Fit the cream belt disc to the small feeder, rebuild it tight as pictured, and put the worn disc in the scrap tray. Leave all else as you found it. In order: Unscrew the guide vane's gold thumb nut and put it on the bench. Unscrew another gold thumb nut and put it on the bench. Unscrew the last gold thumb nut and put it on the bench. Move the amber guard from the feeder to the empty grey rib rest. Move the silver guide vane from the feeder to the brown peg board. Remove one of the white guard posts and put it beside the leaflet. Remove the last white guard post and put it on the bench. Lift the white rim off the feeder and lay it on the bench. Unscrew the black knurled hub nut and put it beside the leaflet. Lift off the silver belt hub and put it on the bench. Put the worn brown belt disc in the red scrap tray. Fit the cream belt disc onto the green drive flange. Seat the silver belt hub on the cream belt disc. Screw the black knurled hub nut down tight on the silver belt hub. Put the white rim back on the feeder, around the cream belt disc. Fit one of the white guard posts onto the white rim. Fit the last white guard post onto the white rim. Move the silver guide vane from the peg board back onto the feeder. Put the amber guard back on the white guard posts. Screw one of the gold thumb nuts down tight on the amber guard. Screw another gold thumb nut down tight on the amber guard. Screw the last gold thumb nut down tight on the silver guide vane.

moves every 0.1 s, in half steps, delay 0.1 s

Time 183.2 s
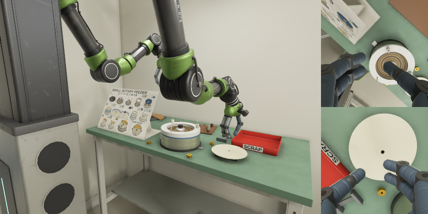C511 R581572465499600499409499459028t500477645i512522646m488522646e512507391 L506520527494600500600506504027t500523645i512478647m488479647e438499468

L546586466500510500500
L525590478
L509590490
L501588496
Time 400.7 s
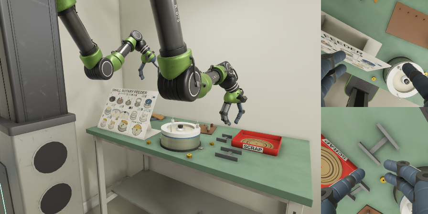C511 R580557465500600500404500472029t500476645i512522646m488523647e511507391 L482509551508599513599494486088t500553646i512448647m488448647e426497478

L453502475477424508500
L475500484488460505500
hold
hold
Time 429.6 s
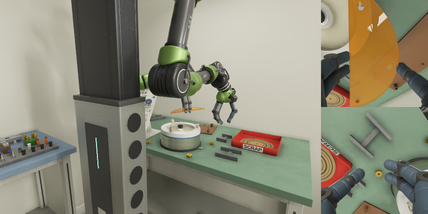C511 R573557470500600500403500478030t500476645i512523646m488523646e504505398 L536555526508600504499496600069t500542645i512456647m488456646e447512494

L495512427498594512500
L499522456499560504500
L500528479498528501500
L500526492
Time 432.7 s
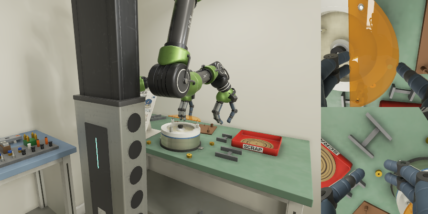C511 R573557470500600500403500478030t500476645i512523646m488523646e504505398 L535563513499600499559501581069t500542645i512456647m488456646e439512493

L498504499
hold
hold
hold
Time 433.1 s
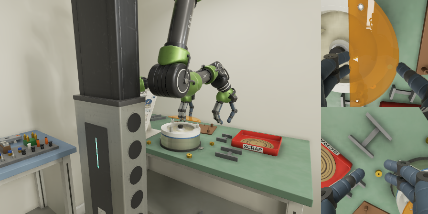C511 R573557470500600500403500478030t500476645i512523646m488523646e504505398 L535564513499600499559501581069t500542645i512456647m488456646e439512493

L498508499
L498518499
L498522499
L498518499
L498510499
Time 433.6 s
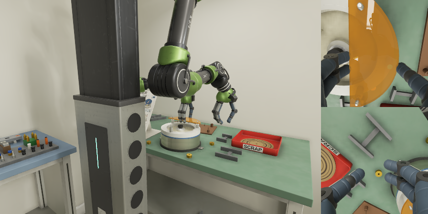C511 R573557470500600500403500478030t500476645i512523646m488523646e504505398 L535566513499600499559501580069t500542645i512456647m488456646e439512493

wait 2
Lt500487499i500511499m500511499
Lt500496500i500504500m500504500
Lt500501500i500499500m500499500
Lt500502500i500498500m500498500
Lt500503500i500497500m500497500
Lt500504500i500496500m500496500
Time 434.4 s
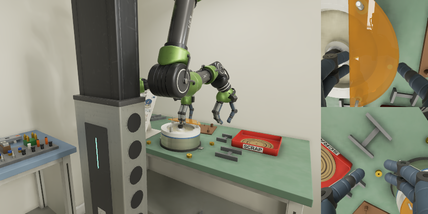C511 R573557470500600500403500478030t500476645i512523646m488523646e504505398 L535567513499600499559501581073t500544645i512454647m488454646e439512493

Lt500509500i500493500m500493500
Li500495500m500495500
hold
hold
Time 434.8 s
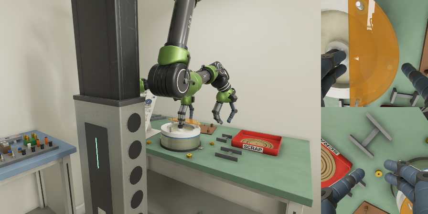C511 R573557470500600500403500478030t500476645i512523646m488523646e504505398 L535567513499600499559501580087t500552645i512448647m488448647e439512493

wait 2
L502494501
L520472504503500489500
L539444508504500478500
L553414510505500468500
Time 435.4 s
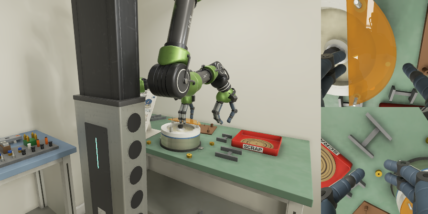C511 R573557470500600500403500478030t500476645i512523646m488523646e504505398 L537565513502600500559499580088t500553645i512448647m488448647e439512493

L557396511506500466500
L552380509507500469500
L546370507506500473500
L540364506505500476500
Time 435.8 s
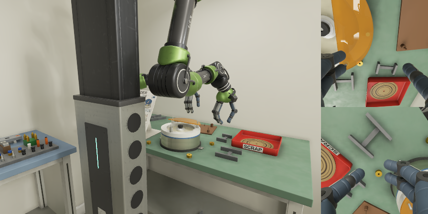C511 R573557470500600500403500478030t500476645i512523646m488523646e504505398 L547548515520598504558485580088t500553645i512448647m488448647e441512493

L537362509505500476500
L528360517505500476500
L522362525505496476500
L515386534499478475500
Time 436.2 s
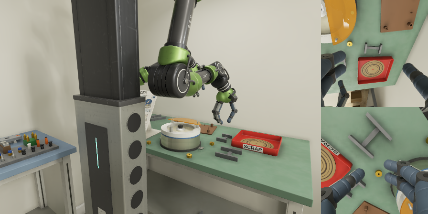C511 R573557470500600500403500478030t500476645i512523646m488523646e504505398 L553525517533594507555475580088t500553645i512448647m488448647e446512493

L511418539489456474500
L513448539479436471500
L516466538472426469500
L518478539467422465500
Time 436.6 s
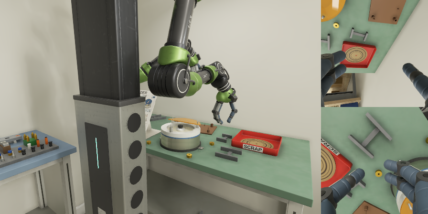C511 R573557470500600500403500478030t500476645i512523646m488523646e504505398 L556511524545589511529474592088t500553645i512448647m488448647e452511494

L516484543463420464500
L512490552459416463500
L507492559455414462500
L504498570449408460500
